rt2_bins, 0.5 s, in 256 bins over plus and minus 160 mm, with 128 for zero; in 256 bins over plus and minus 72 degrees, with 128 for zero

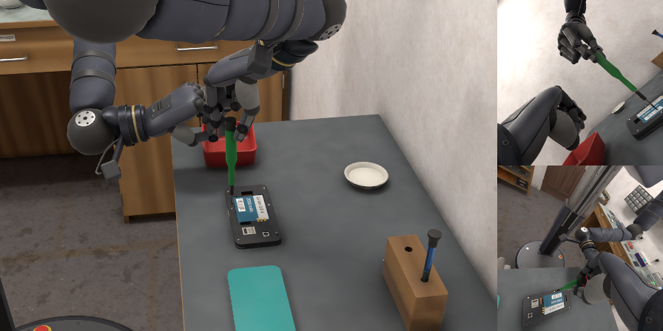R 430 -93 1028, -2 4 -100, -90 43 3, 1, tips 16 37 124, 16 61 125, 7 45 63, -10 43 56, -22 42 51. L 419 21 961, 83 26 -49, -51 2 -86, 0, tips 21 -44 81, 17 -48 124, 6 -44 74, -10 -40 66, -23 -38 60. Base. Camera 509 -868 1489, -6 83 -56, 100 7 -1

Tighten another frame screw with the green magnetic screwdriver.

0 127 130 128 128 129 196 255 128 128 128 128 128 128 128 128 128 128 128 128 128 128 128 128 128 128 128 128 128 255 128 128 128 128 128 128 128 128 128 128 128 128 128 128 128 128 128 128
